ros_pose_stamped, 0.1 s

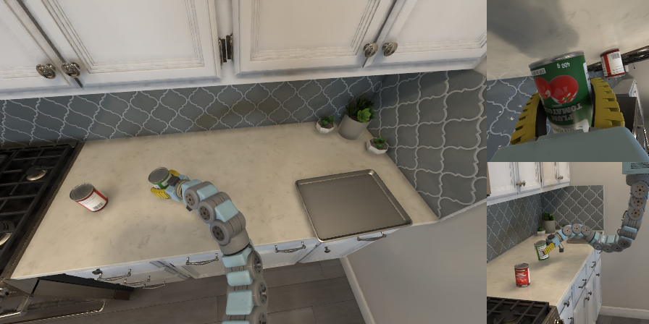R 462 506 100, -1 92 -38, -100 -2 -1, 71. Base. Head 30 52. Camera 285 38 719, 53 31 -79, 50 -86 0
pose: {position: {x: 0.4616, y: 0.5055, z: 0.0998}, orientation: {x: -0.596, y: 0.581, z: 0.391, w: 0.393}}
gripper: {position: 0.0711}
base: {forward: 0.0000, left: 0.0000, turn_left: 0.000}
head: {pan: 0.526, tilt: 0.904}

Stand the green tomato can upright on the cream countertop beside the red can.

pose: {position: {x: 0.4303, y: 0.5475, z: 0.0978}, orientation: {x: -0.582, y: 0.564, z: 0.417, w: 0.413}}
gripper: {position: 0.0609}
head: {pan: 0.525, tilt: 0.904}
